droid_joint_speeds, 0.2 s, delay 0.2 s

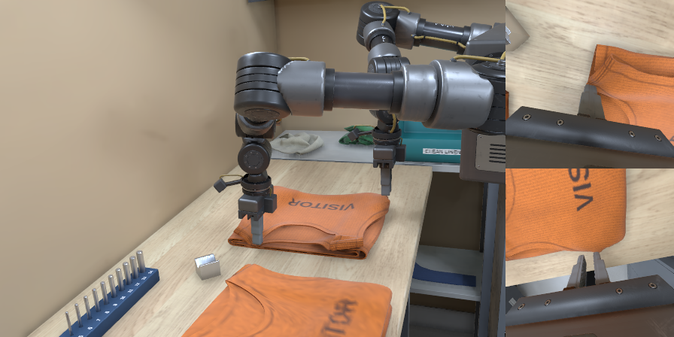R joints 106 -8 -108 121 -65 3 26, 335 14 984, 0 0 -100, 20 -98 0, 15. L joints 100 32 -123 96 -60 3 -15, 553 278 924, 6 1 -100, 20 -98 0, 0. Torso joints 788. Base. Camera -75 1183 1470, 54 -78 -32, -84 -54 -8

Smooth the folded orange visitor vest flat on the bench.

[0.00, 0.00, 0.00, 0.01, 0.00, 0.00, 0.01, 0.86, 0.13, 0.03, 0.05, 0.09, -0.10, 0.07, 0.05, 1.00, 0.001, 0.000, 0.000, 0.00]
